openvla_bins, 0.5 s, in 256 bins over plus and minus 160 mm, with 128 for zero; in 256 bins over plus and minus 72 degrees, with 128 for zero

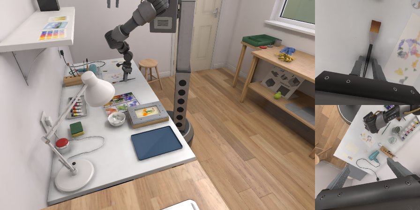R -342 -763 1427, -15 83 53, -33 47 -82, 110. L -286 -224 1619, -22 85 48, -41 -53 74, 28. Base. Camera 769, 0 -82 -58

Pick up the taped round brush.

128 128 128 128 128 128 255 139 106 81 131 122 122 64 128 128 128
